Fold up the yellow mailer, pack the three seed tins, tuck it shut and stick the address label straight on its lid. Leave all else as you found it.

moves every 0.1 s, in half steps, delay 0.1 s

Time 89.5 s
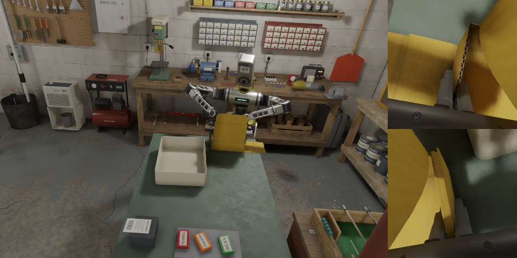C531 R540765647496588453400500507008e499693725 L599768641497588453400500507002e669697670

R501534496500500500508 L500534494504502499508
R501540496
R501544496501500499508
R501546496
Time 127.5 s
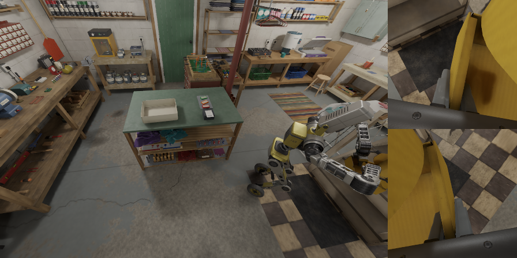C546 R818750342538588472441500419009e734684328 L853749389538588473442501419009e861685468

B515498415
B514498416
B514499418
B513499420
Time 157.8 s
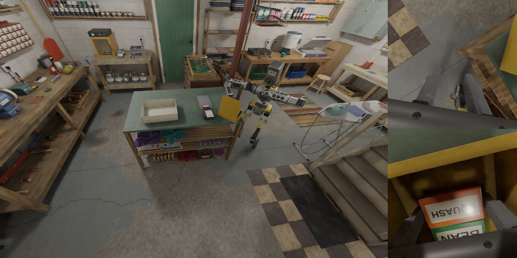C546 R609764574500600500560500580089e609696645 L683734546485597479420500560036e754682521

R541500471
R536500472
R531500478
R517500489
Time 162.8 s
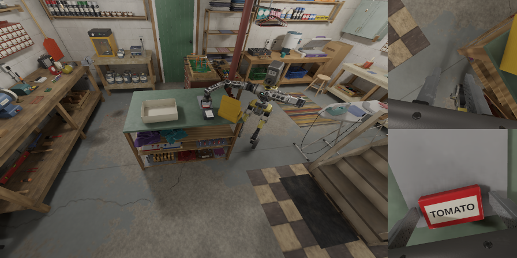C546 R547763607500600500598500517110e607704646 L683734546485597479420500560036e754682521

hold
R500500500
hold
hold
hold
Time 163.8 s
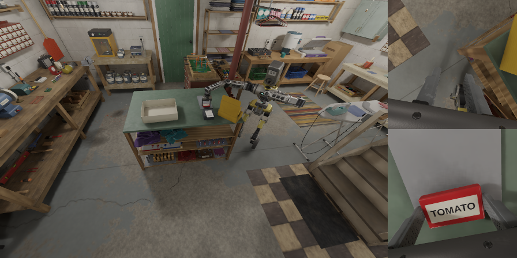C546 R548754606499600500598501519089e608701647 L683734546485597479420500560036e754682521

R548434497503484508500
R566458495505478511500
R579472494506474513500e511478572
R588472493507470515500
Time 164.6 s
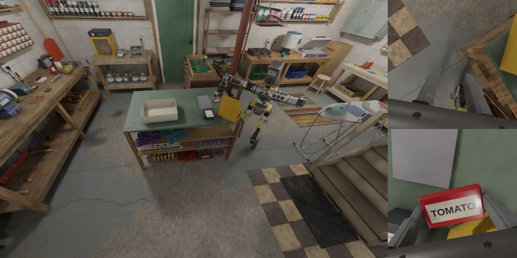C546 R579738603479598503583516554089e611693669 L683734546485597479420500560036e754682521

R603488478504468495500
R606498472503470486500e502484489
R607506466500474478500e500482478
R606510462500476471500e498486471
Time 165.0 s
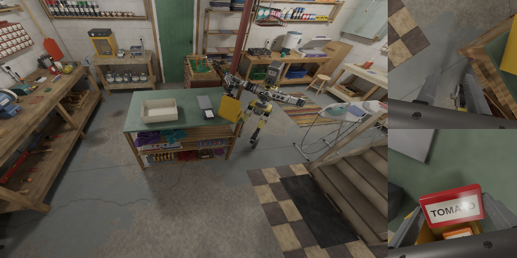C546 R603736597485599501568510572089e612690668 L683734546485597479420500560036e753682521

R575514451500478471500e497488454
R518516433501486480500
R473524425500492488500
R453536431
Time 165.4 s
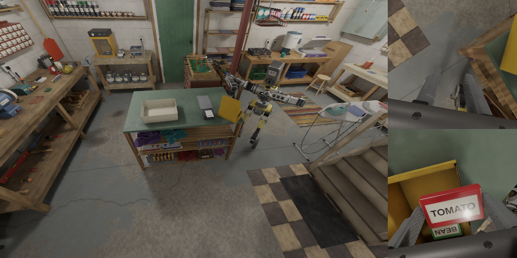C546 R611739586499600501561500579089e611688660 L683734546485597479420500560036e753682521

R458552451
R478568476
R493576493e493522493
R497576499e494520494
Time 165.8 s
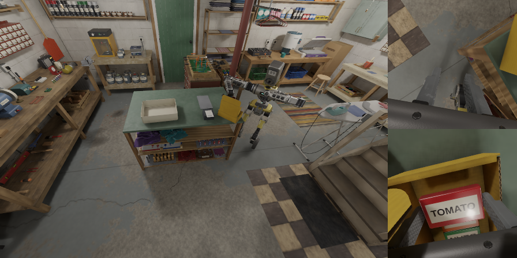C546 R604751578500600500560500580089e610691650 L683734546485597479420500560036e754682521

R500564500
R500548500
R500528500
hold
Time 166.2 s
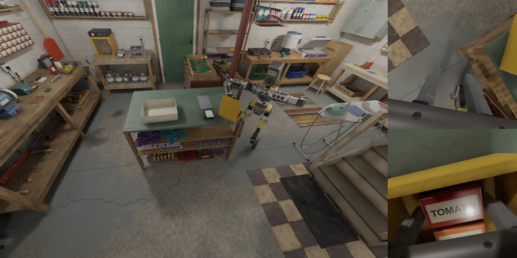C546 R604764578500600500560500580089e609696649 L683734546485597479420500560036e754682521

hold
hold
R500500500500500500513 L500500500500500500494
hold
hold
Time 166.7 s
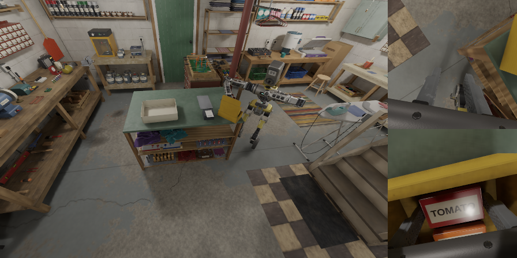C546 R604764578500600500560500580103e609696649 L683734546485597479420500560030e754682521

hold
R500488500
R500468500
R500440500
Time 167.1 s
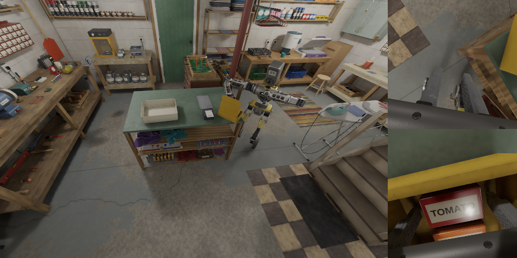C546 R604762578500600500560500580102e609695649 L683734546485597479420500560030e754682521

R499414498
R510408508500502500500
R527416527e510468527
R545436547e508476549 L492502505
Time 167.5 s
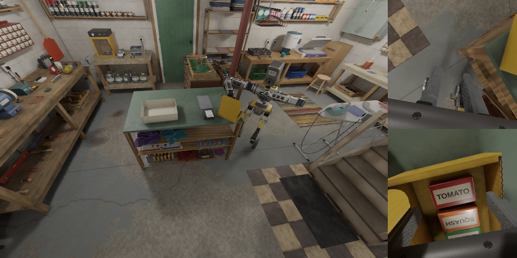C546 R605747578500600500561500580102e610691651 L683734546485597479420500560030e754682521

R559458562498500501500 L475504514497500502500
R550456544489500509500 L454510525493500504500
R518430502476500518500 L435516535493500507500
R491408468468500523500 L421518540491500508500
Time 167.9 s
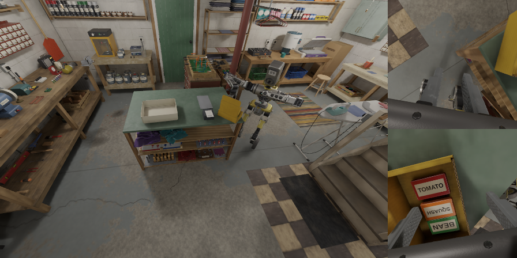C546 R616734589495600494561508579102e612687664 L676735550483596476420501560030e744681524

R478402452466500525500 L414516540491500508500
R473400448466500525500e513468498 L409514528488500508500
R473400448464500526500e515468497 L404510510489500509500
R475400447465500527500 L408518491489502509500
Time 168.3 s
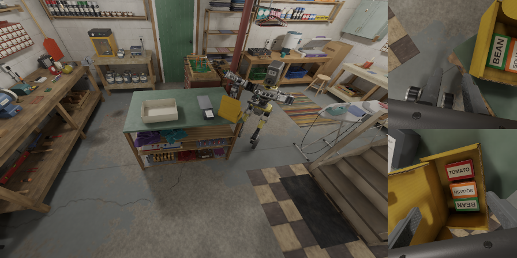C546 R611712579477592469556538573102e615681664 L658739557478592469420501560030e727682534

R474402445465500527500 L419536474491502508500
R469430441468500523500 L435556466494500506500
R462476439476500518500 L452574462495500503500
R461518444485500510500 L464580464495500503500
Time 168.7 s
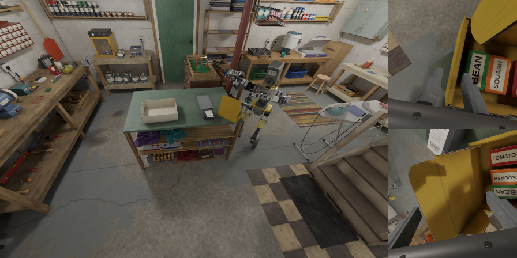C546 R606696568462578451548562562102e616678662 L643746553473590465420500560030e720687537

R468544454493500504500 L474576467
R475550466e493510485 L483562478
R480546473 L492546491
R486532483 L499528498
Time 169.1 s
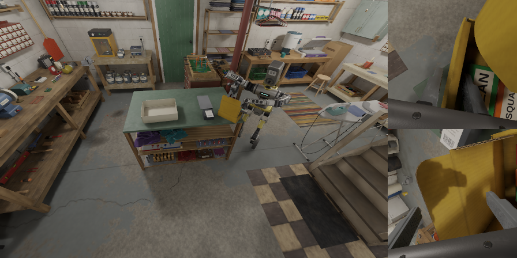C546 R598704557459573446545568558102e614681657 L636762547472589463420500560030e715698538

L500514500
hold
L502512499498500501500
hold
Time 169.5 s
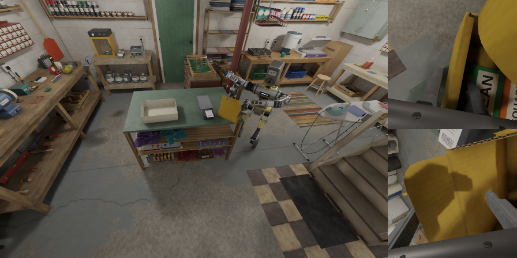C546 R597706556459573446545568558102e614682656 L636764547472589463420500560030e715698538

hold
hold
R497500499500500500460 L502512499498500501470
R497502499500500500460
R499502498500500500460
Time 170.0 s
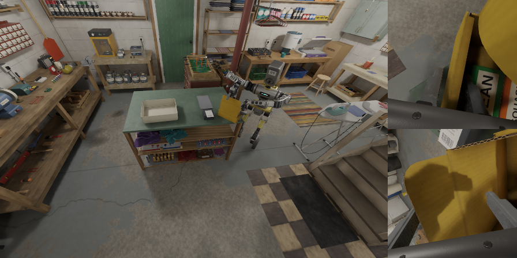C546 R597706556458573446544568558102e614682656 L636763547472589464420499560011e715698537

hold
R499500498500500500460
R499500498500500500460
R499502498500500500460
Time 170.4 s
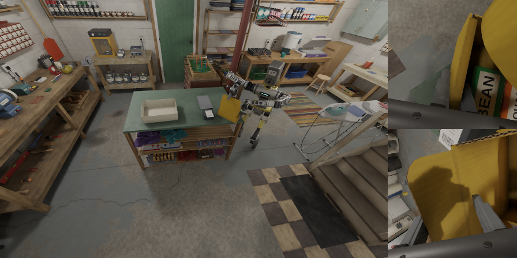C546 R597706556458573446544569558062e614682656 L636763547472589464421499561009e716698537

R497502499500500500460
R498502501500500500460
hold
R497508499502500499465
hold
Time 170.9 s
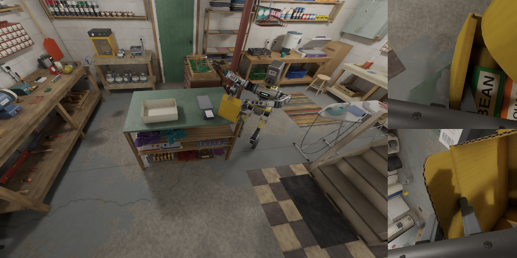C546 R597706556459573445545569557023e614682656 L636763547471589464421499561009e716698537

hold
R496492498498500504500 L502514499497500499500
hold
hold
hold
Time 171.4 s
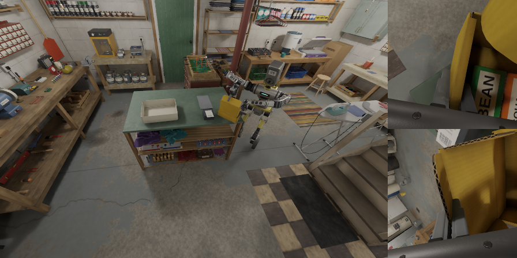C546 R597707556460574446545567559002e614682656 L636763547472589464420500561009e715698538

hold
R492496495491500508500
R488498489481502515500
R482502483473502520500 L502516499
R479504478469502525500
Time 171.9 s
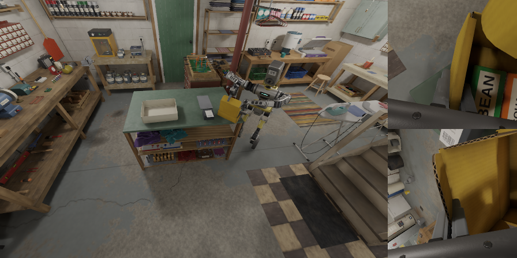C546 R597708555457569443542572555002e613683657 L636763547472589464420500561009e715698538

R478508476467502526500
R476510475467502526500
R478512476469502525500
R482512480472502523500
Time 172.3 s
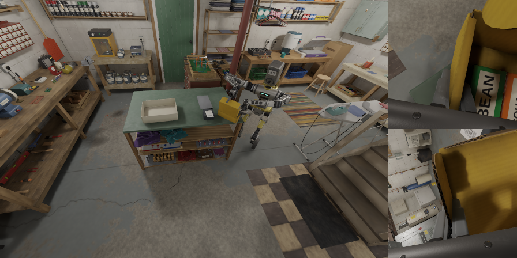C546 R592710550446543428526590534002e610691661 L636763547472589464420500561009e715698538

R487508487479502516500
R490504492
hold
hold
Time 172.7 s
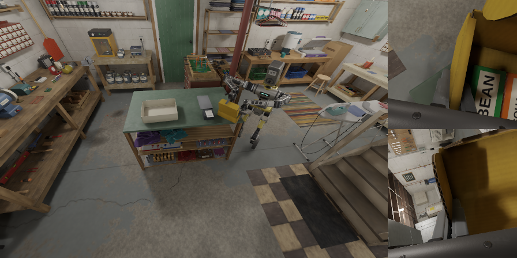C546 R591712548443530424518595524002e609694661 L636763547472589464420500561009e715698538

hold
L499502498500500500500
hold
hold
R497500499
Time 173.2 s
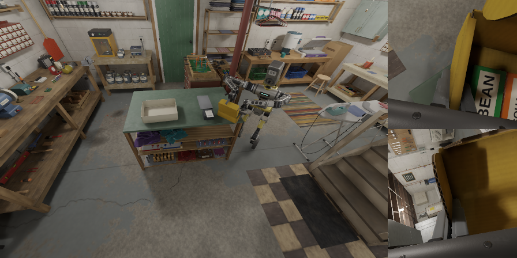C546 R591712548443530424518595524002e609694661 L636763546472589464420500560009e715698538

hold
L500500500
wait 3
R497500499498502501540 L500500500500500500521
R497500499498502501540
R497502499500502500540
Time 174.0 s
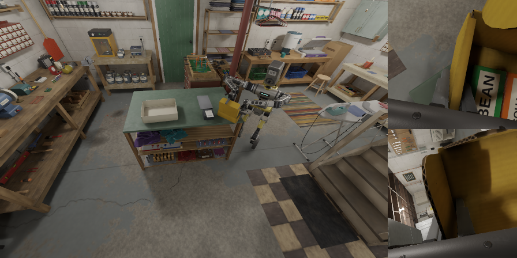C546 R591711548442529424518596523042e609694661 L636763546472589464420500560030e715698538

R497506499502500499513
R498504501
R508498512502500499500
R519488526505502497500
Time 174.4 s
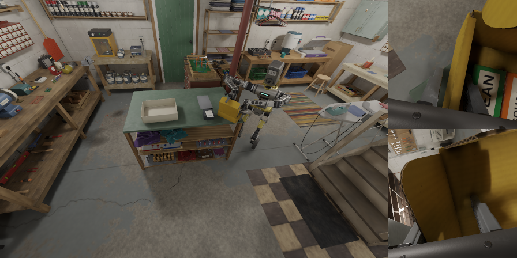C546 R591711549442530424518595524056e610694662 L636763546472589464420500561030e715698538

R532472546508500495500
R544462560510500493500 L500500500
R551456567511500491500 L507490507498500501500
R553454566512500490500 L515476516
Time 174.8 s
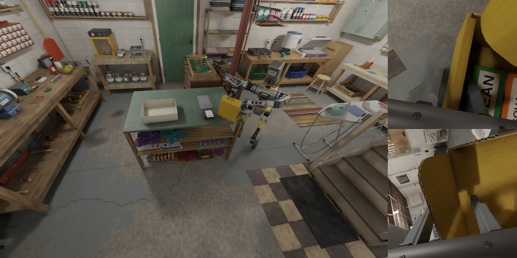C546 R600704560444538427523592530055e612693670 L636763547472589464420500561030e715698538

R550446555514500489500e515472523 L522448526500500500500
R545438535518500488500e517454501 L526422533502500496500
R528432496518500488500e516438466 L533410533502500496500
R510434457517500486500 L545412528505500497500
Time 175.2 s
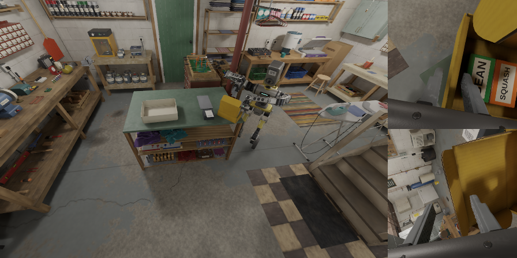C546 R609691567448551432531586541055e615684670 L642748553473589464420500561030e719689538

R489460436519500485500 L566434510508500495500
R474490431519500485500 L588460488511500491500
R470512443517500489500 L600478473511500491500
R475518461510500493500 L602484470512500490500
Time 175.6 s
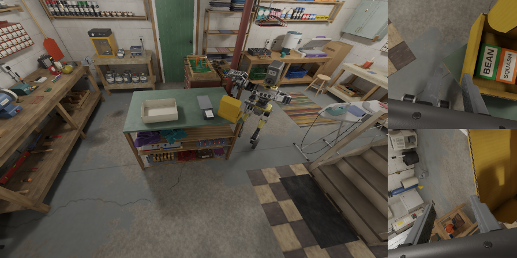C546 R605687554454565440540576552055e617676654 L659737552477593470421500561030e732682530

R486514483 L603486471512500490500
R494506494 L599486472511500491500
R500500500500500500500 L580490476510498493500
L557494482508498495500
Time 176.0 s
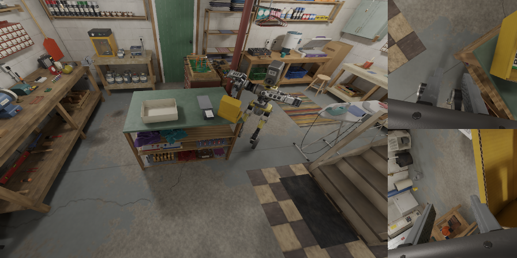C546 R603689552455567441540575553055e617676652 L677734547482596477421500561030e746682522

L530498490504500495500
L511500498
hold
hold
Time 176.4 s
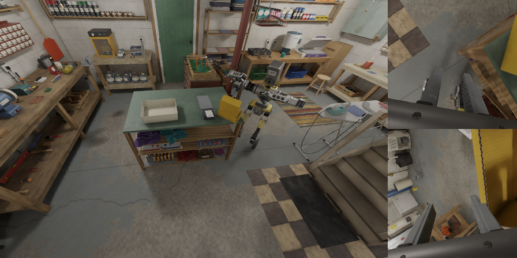C546 R603689552455567441541574553055e617676652 L683734545484597479421500561030e754683520

R503526508505500497500
R508550516510500493500
R509556518511500491500
R509544513511500491500e498504504
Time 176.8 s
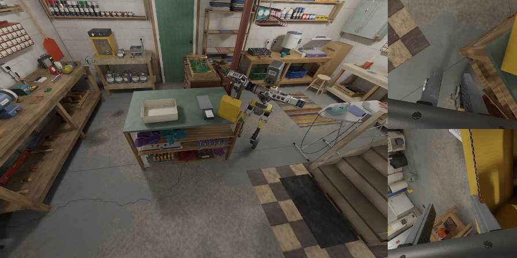C546 R604695554457571444543571556055e616677652 L683734545484597479421500561030e754683520

R504540507514500489500
R501540502520500487500
R501544502522500483500
R503546505526500481500
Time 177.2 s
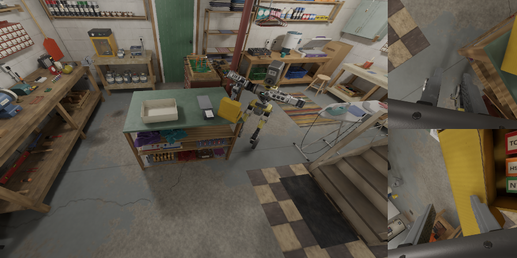C546 R605705556465582454550557565055e615678650 L683734545484597479420500561030e754683520

R508544512527500480500
R515540519529500479500 L499500498
R521538529531500478500
R526538533531500478500
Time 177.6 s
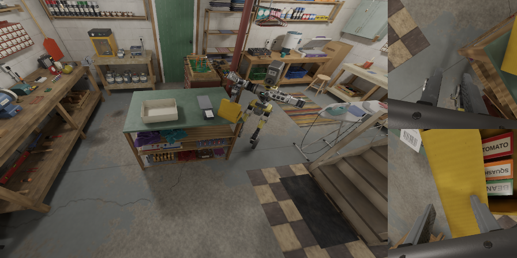C546 R608712560480594473557534575055e616679645 L683734545484597479421500561030e754683520

R522536531531500478500
R518534524531500478500
R516532521526500481500
R516532521521500484500
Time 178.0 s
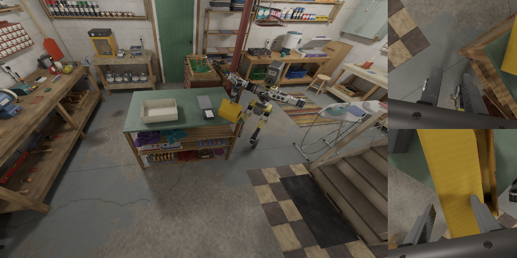C546 R613719566495600493561508579056e616680640 L683734545484597479421500561030e754683520

R516538521513500491500e497508502
R517544522e493510519
R514544522490500507500e486514545
R512542518476500518500
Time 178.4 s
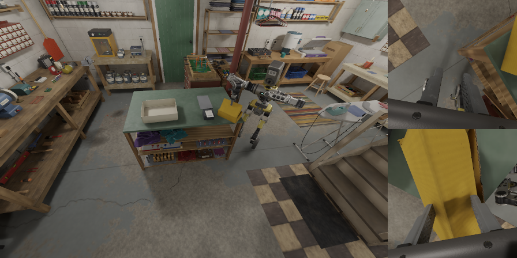C546 R616726570499600499561502580056e615681641 L683734545484597479421500561030e754683520

R512542518468502523500
R511542517466500525500
R509542513466500525500
R508542512467500526500
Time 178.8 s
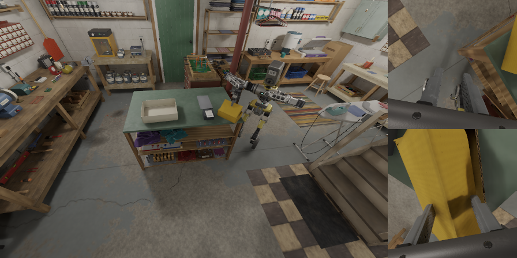C546 R619735574480594473557534575056e611688658 L683734545484597479421500561030e754683520

R507540510471500521500
R507534507478500514500
R506524506503500498500
R505514508526500481500
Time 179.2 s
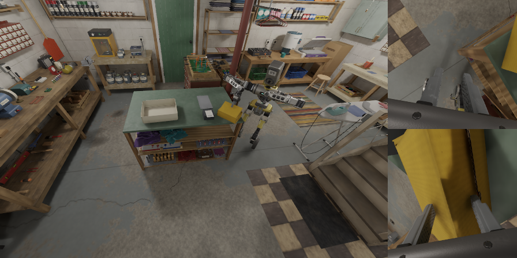C546 R621742576469586460553550568057e611693665 L683734545484597479421500561030e754683520

R504510507536500472500e503478460
R506512506538500470500
R505510504536500474500
R505512504531498478500
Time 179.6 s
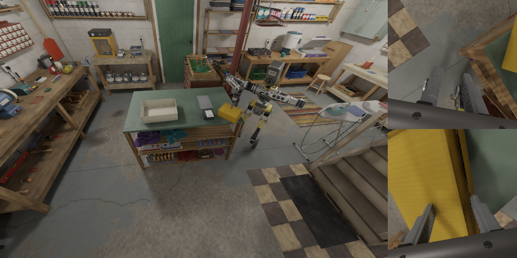C546 R622744577489598486560518578056e611689655 L683734545484597479420500561030e754683520

R504512502526498481500
R503510501522500483500
R500510500514500489500
R500510500507500493500
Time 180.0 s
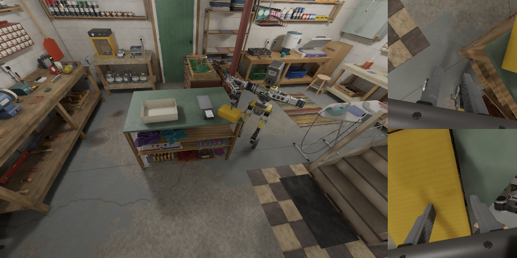C546 R622746578501600501561499579055e611689649 L683734545484597479421500561030e754683520

R500508500
R500506500
hold
hold
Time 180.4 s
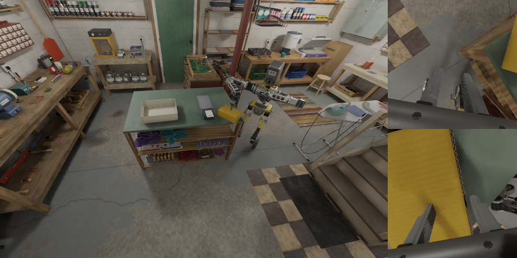C546 R622747578502600503561496579055e611690648 L683734545484597479421500561030e754683520

hold
R499482498500500500473
R496460498
R495436496
R497426495e513468494
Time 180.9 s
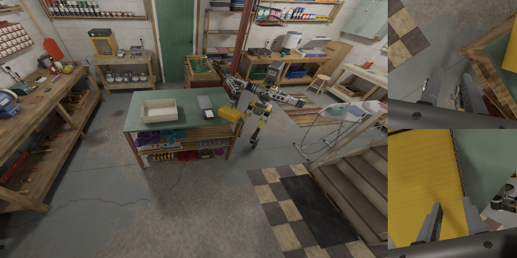C546 R622743577502600502561497579028e611688648 L683734545484597479421500561030e754683520

R497432495
R498452497
R497476499
hold
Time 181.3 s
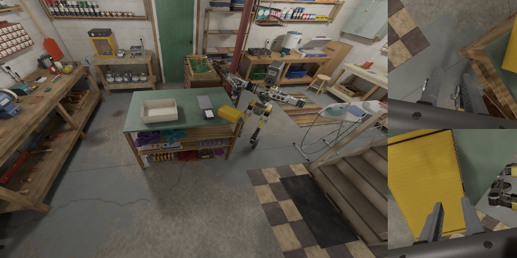C546 R621730577502600503561497579028e613683647 L683734545484597479420500561030e754683520

R500500500
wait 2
B500500505
B500500515
B501500527
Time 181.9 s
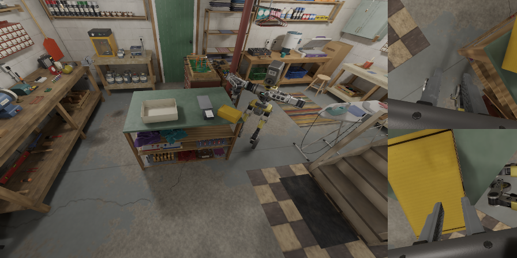C546 R621729576502600503560497580028e613683644 L683734544485597479420500560030e756683520

R501500497 L502500499 B501500537
R501500497 B502500546
B502500555
R502500499 B502500563
